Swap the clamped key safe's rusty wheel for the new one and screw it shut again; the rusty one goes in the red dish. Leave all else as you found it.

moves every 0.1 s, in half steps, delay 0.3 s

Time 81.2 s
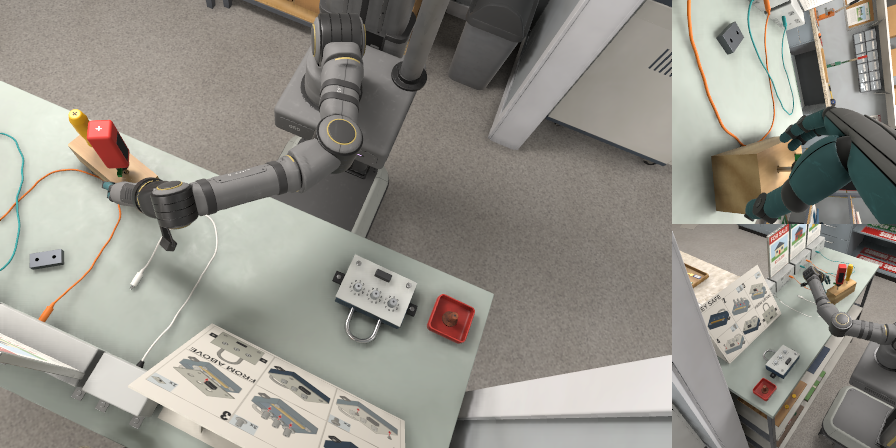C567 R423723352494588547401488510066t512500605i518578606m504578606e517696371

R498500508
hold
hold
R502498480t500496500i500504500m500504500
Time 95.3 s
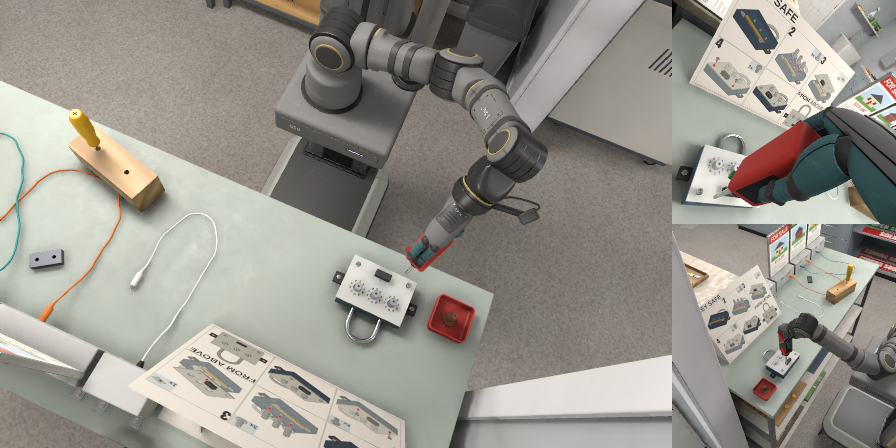C567 R560689317500600499420499440037t508516607i518564607m503565608e572682404

hold
hold
R499510496
R502524492
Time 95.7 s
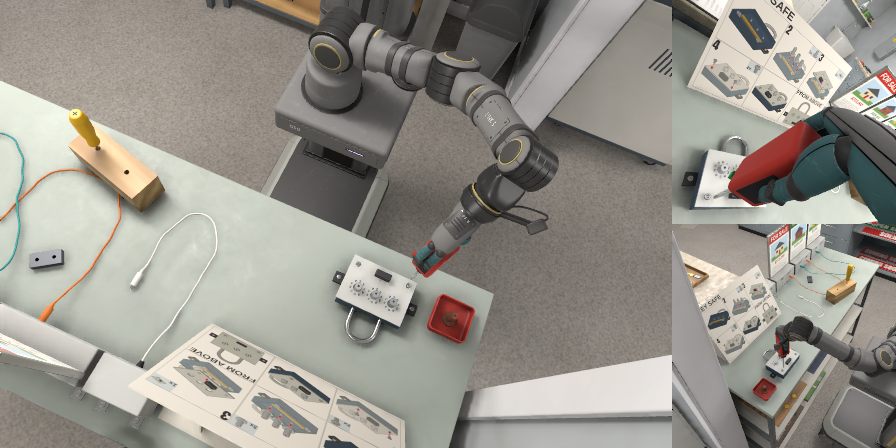C567 R561689316500600498419499442037t508516607i518564607m503565608e571681402

R502532492
R499528494
R498522498
R498518500
R498514502
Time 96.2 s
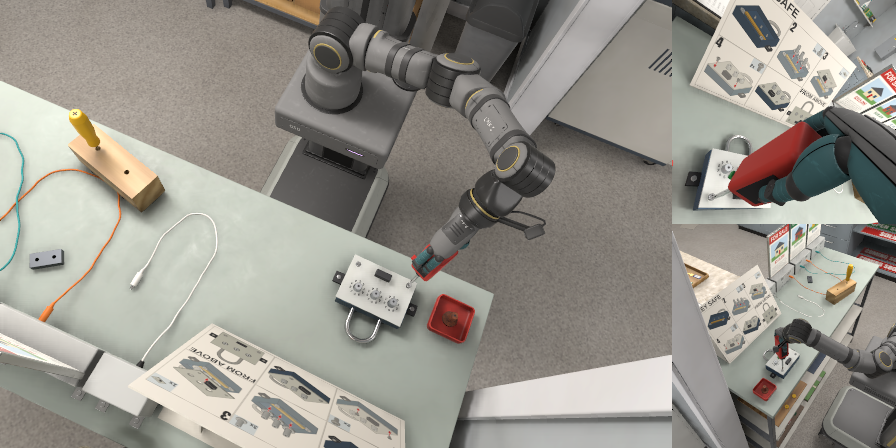C567 R561693315501600498419500442037t508516607i518564607m503565608e571683402

R498514500
hold
hold
hold
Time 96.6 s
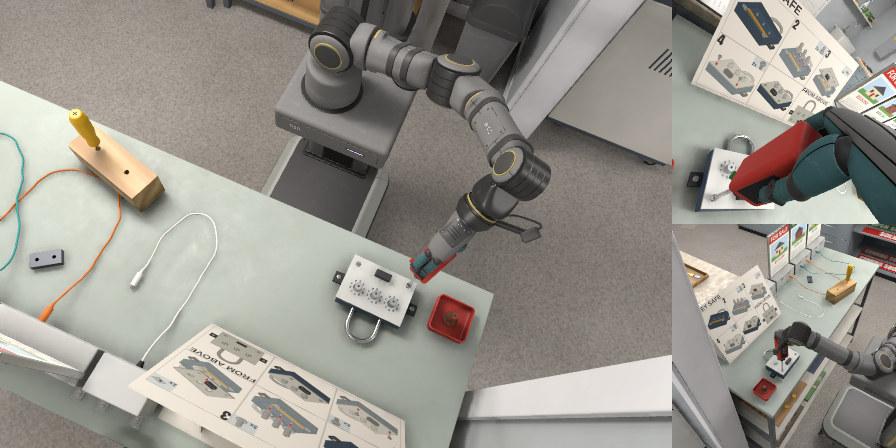C567 R561695315500600498419499442036t507516606i518564607m503565607e572684403

hold
hold
hold
hold
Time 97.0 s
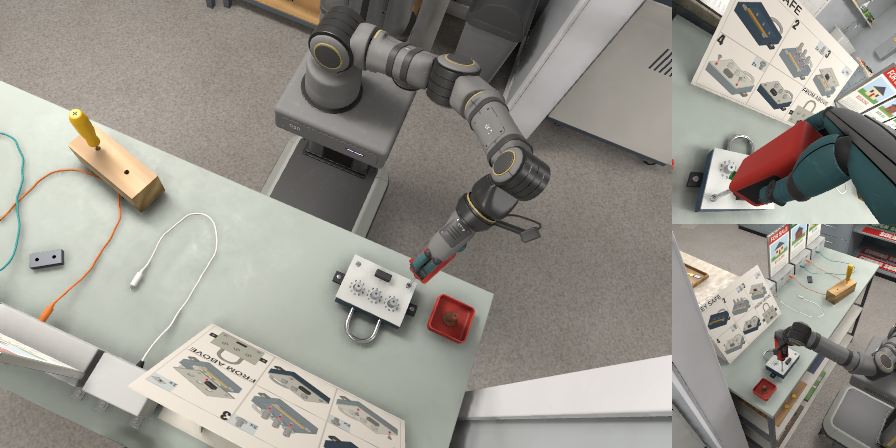C567 R561695315500600497419499442036t507516606i518564607m503565607e572684403

R498514498
hold
R500514500
R500514500
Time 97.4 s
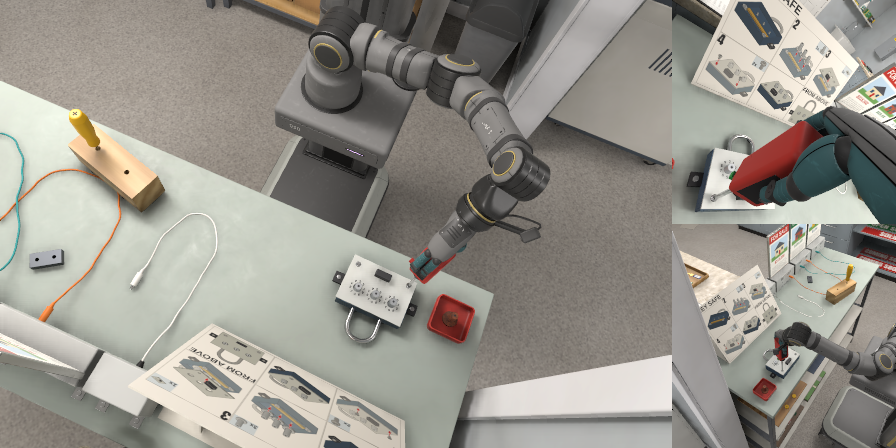C567 R561695315500600497419499442036t507516606i518564607m503565607e572685403

hold
R498514498
hold
R498514498
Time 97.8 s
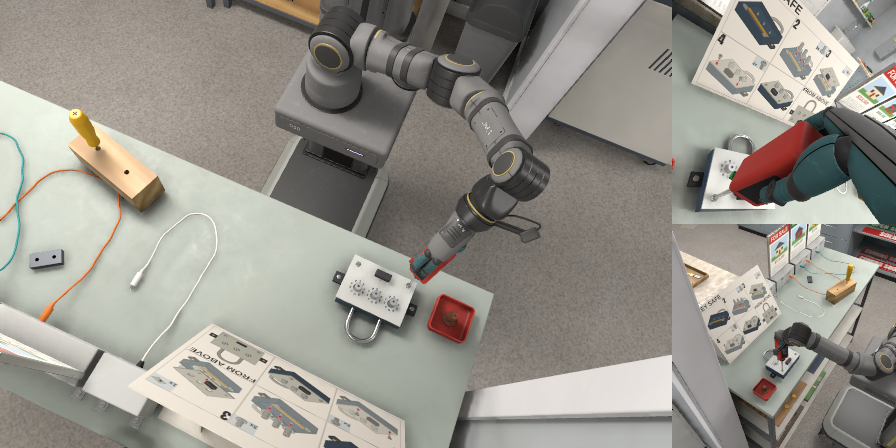C567 R561696315500600497419499442036t507516606i518564607m503565607e573685403

hold
R498514500
hold
hold
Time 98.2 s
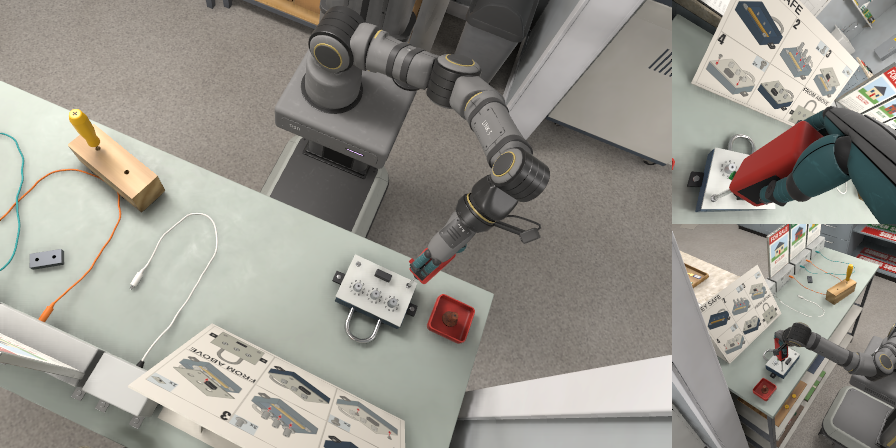C567 R561696315500600497419499442036t507516606i518564607m503565607e573685403

R498514498
hold
hold
hold
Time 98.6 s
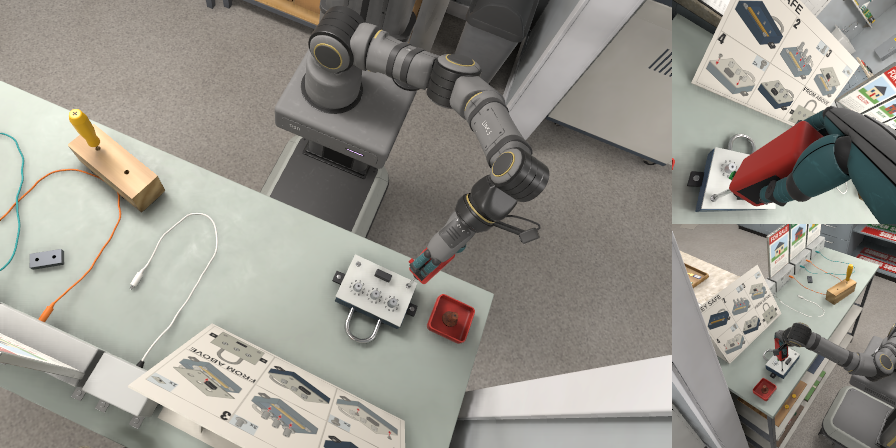C567 R561696315500600497419499442036t507516606i518564607m503565607e573685404

hold
hold
hold
hold
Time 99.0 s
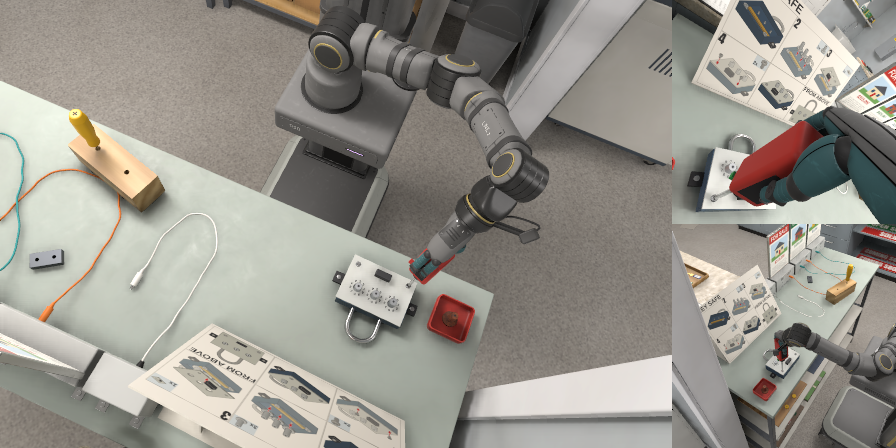C567 R561696315500600497419499442036t506516606i518564607m503565607e573685403

hold
Rt517521498
hold
Rt518521498
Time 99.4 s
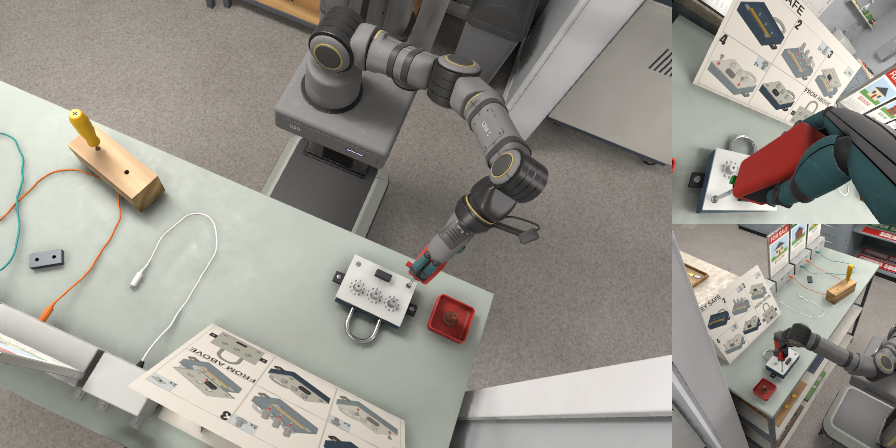C567 R561697315500600497419498441035t499518605i519563607m505568608e573685404

R500506502504500501500t518521498
R500502502504494501500e501506496
R500500502504482501500
R500498502504474499500
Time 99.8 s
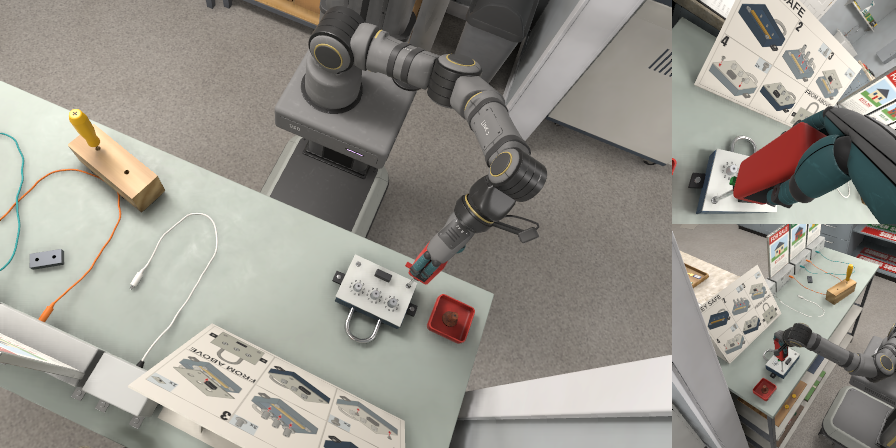C567 R561697315500600497420498440035t500518605i519563607m505568608e573685404

R500498502502468498500
R499496504502468498500
R500490502500472500500
R500486502500476500500
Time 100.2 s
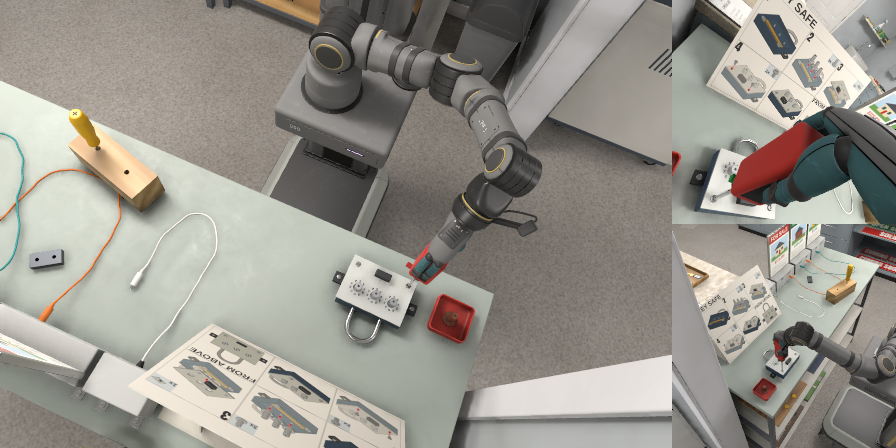C567 R561696315500600498429499430036t505516606i519563607m504567608e574686406

R498484502498480500500
R498484502498480498500t504524496
R498484502498480498500t502524496
R498490502500480498500t497525495m500490497
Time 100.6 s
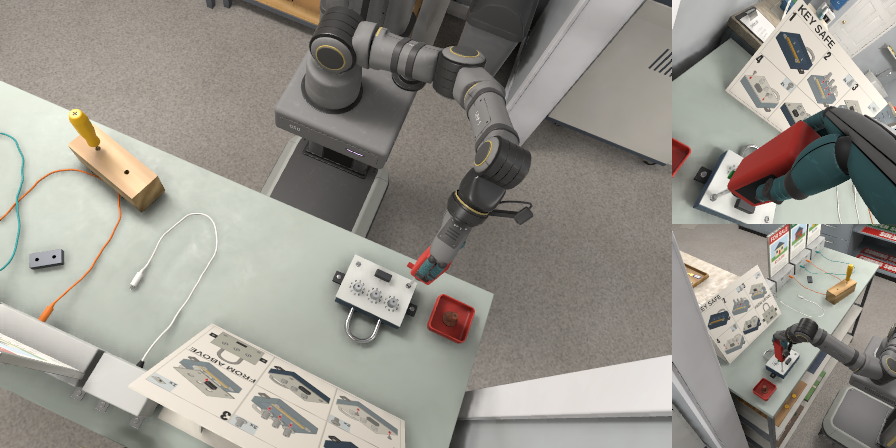C567 R562696315500600499442499418037t511515607i518564607m504565608e576684409

R495474503500482500500t497525495e496484499
R487458505t497525495m500489497e493480496
R456458516500506500500t500525495e493486495
R419472527500524500500e498494500
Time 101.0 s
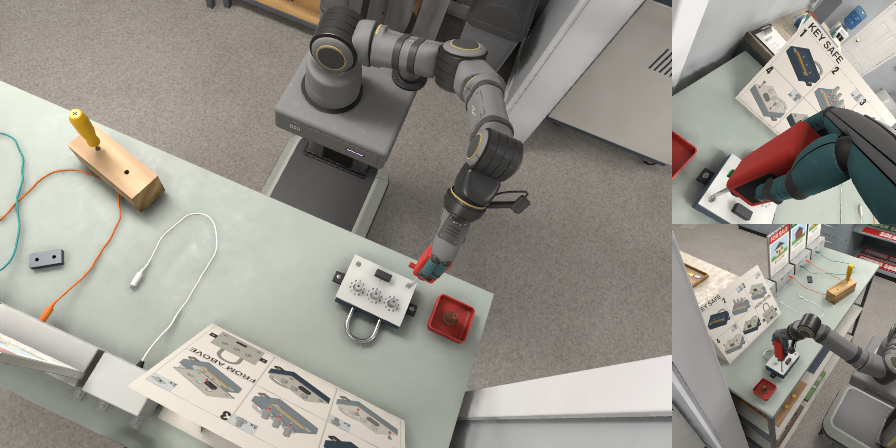C567 R562694315501600498453499412037t510515607i518564607m503565608e576682411

R390486539500536500500e502504500
R377490545500542500500e500506498
R371494545500544500500e498506491
R369494545500544500500e495506487
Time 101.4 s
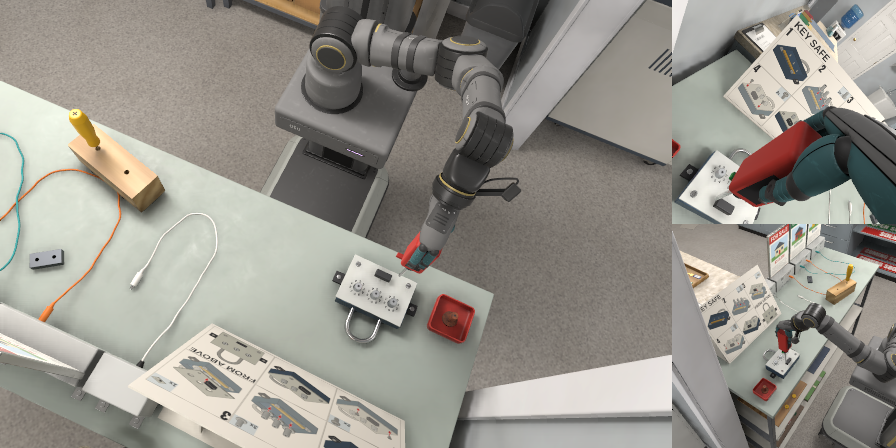C567 R553688319501600498448499414037t507516607i518564607m503565608e575680411

R369494545500544500500e490504478
R371494545500544500500e486504471
R370494547500544500500
R370494547502544502500
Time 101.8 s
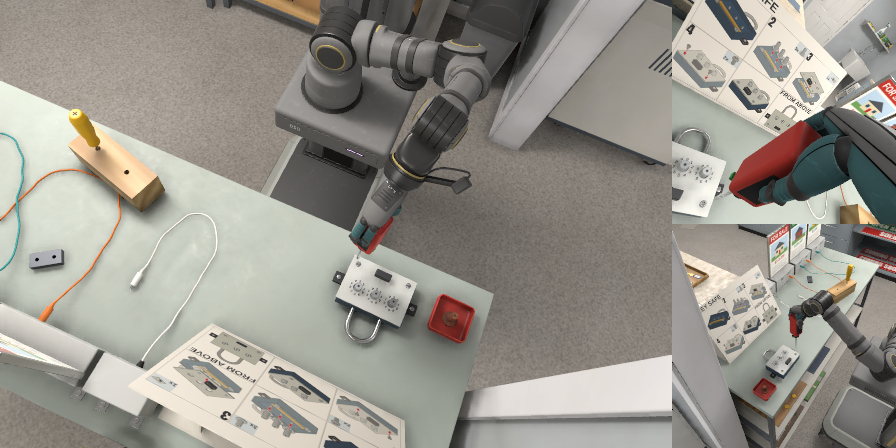C567 R531687326501600497428499430037t507516607i518564607m503565608e575680410

R369494545500544502500
R369494545500544502500e463496450
R369494545500544500500e458496447
R371494545500544500500e450496443
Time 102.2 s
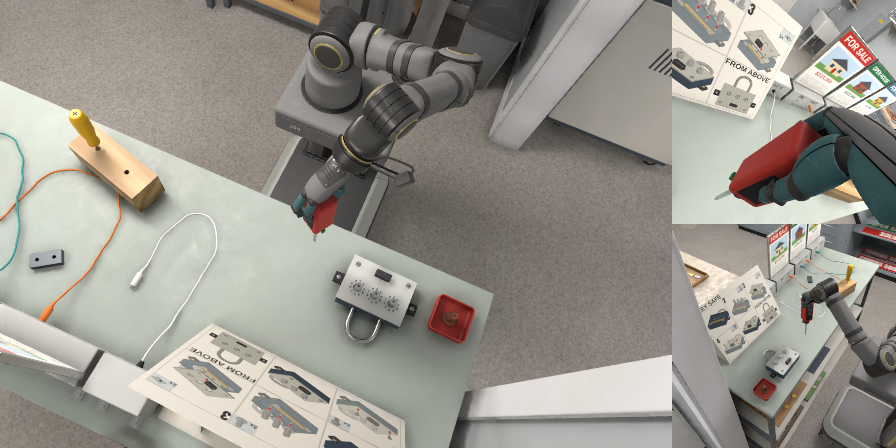C567 R508686334500600497412499452037t507516607i518564607m503565608e572680404

R371494545500544500500
R371494545500544500500
R371494545500544502500
R370494547500544502500e421490447
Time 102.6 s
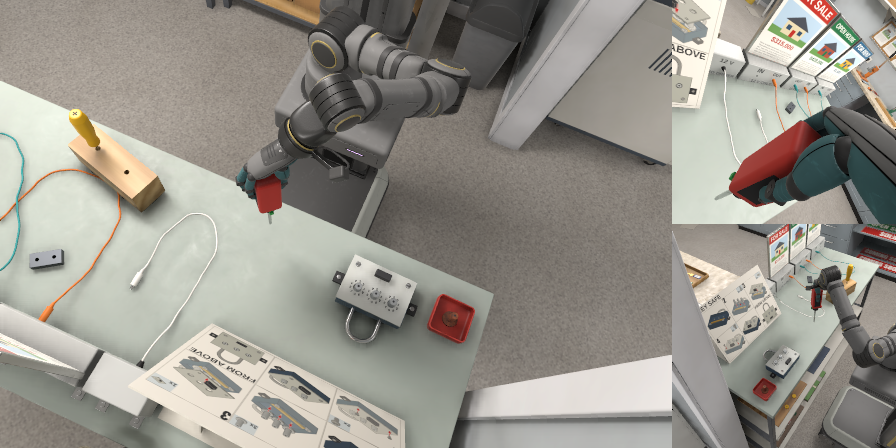C567 R483686343500600497402499480037t507516607i518564607m503565608e562679393

R372496546500544502500e414494450
R372494548500544500500e405492454
R372494546500542500500e398490461
R371494545500542500500e390490468
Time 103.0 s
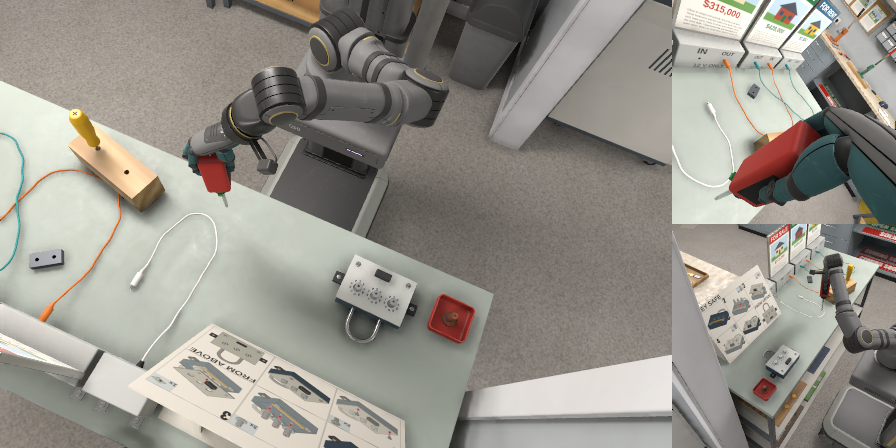C567 R463685350499600497400499504037t507516607i518564607m503565608e553676386

R371494545500542502500e383494474
R371494545498544502500
R377496545498542502500
R383494542498540502500
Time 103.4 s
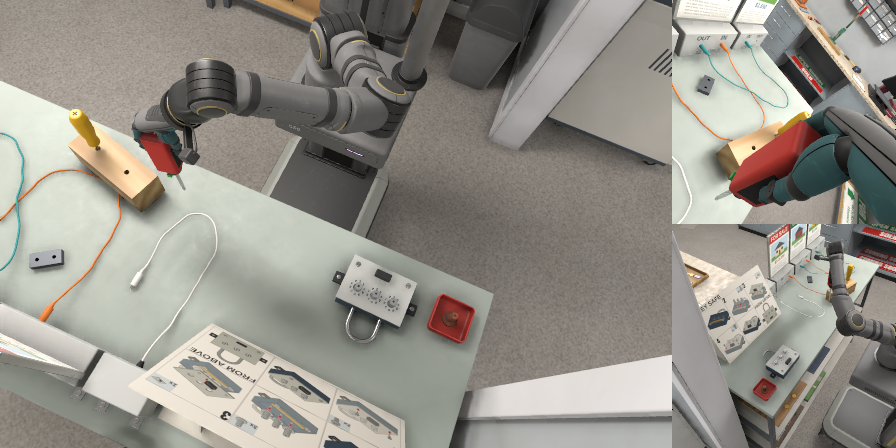C567 R440685357498600498405499530037t507516607i518564607m503565608e534675378

R405494536500532502500
R429496527500522502500
R462498515500512502500
hold
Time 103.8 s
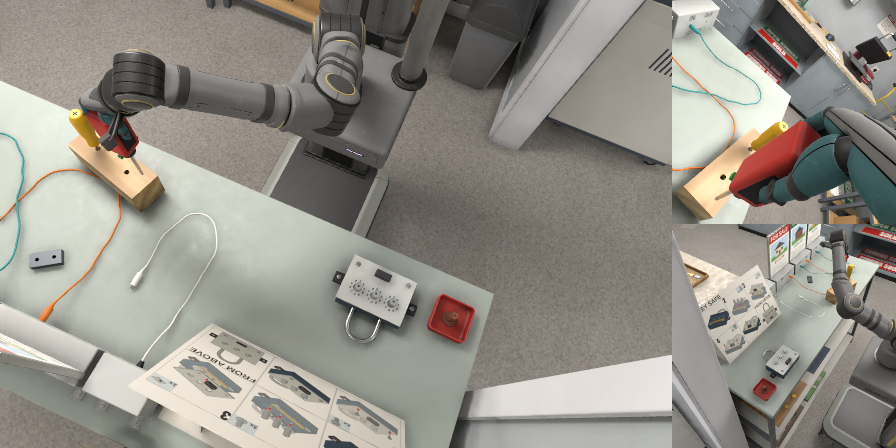C567 R419684365497600498415499553037t507516607i518564607m503565608e512673377

hold
hold
hold
hold
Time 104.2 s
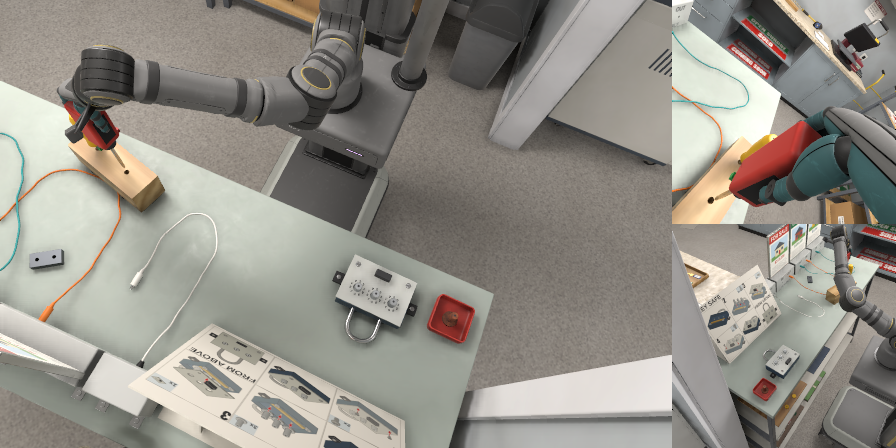C567 R412684368497600498420499560037t507516607i518564607m503565608e502673379

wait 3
R500508500
R498520500e502516492
R498528500
R498530500
R500528500
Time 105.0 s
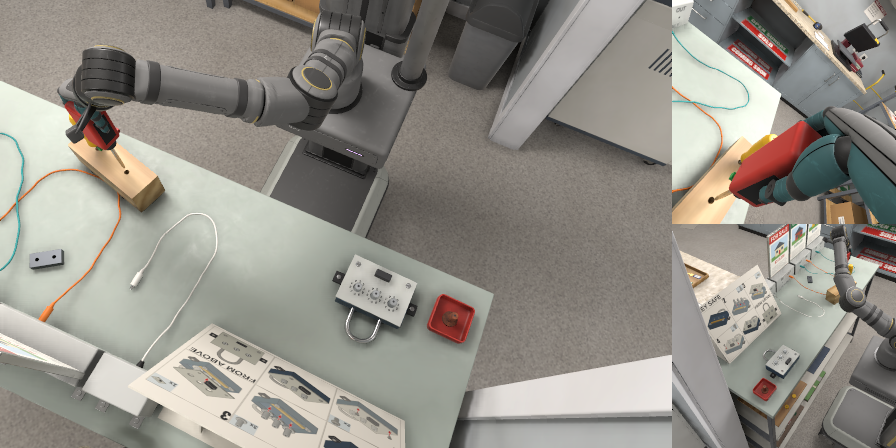C567 R412684367496600498420498559037t507516607i518564607m503565608e503673379

R500528500
R500530500
R500534502
R500540500
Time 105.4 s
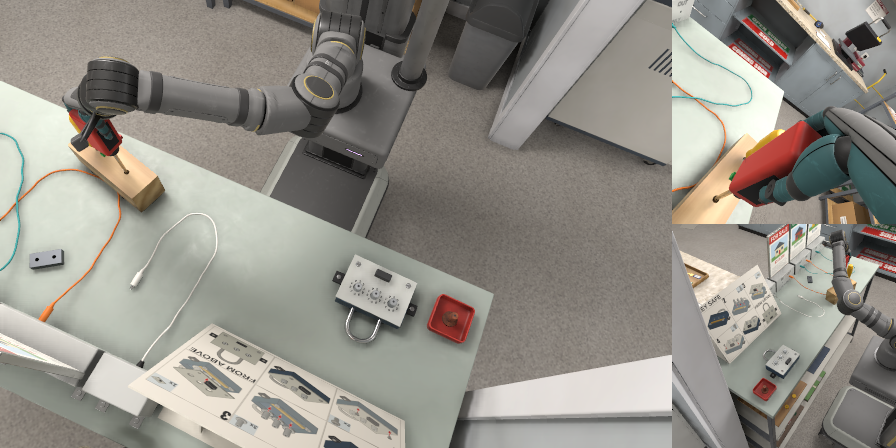C567 R412690367496600498420498559037t507516607i518564607m503565608e504676377

R500544500
R500544500
R500538502
R500522500
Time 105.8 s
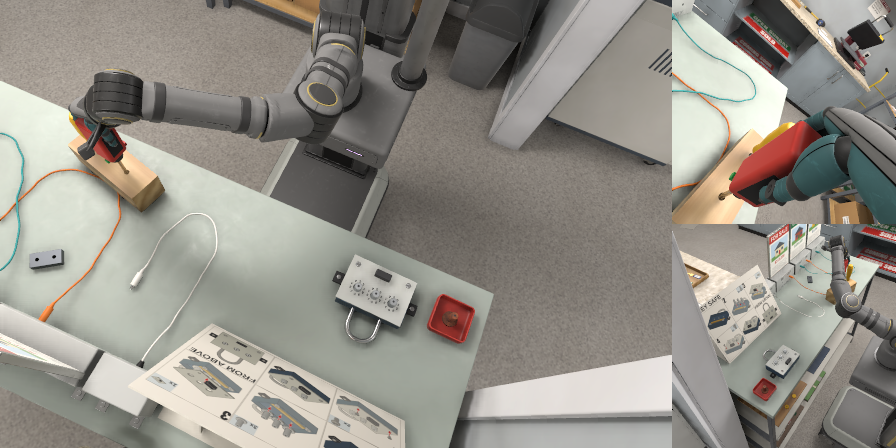C567 R412696367496600498420498559037t507516607i518564607m503565608e506679375

R500510502
hold
hold
hold
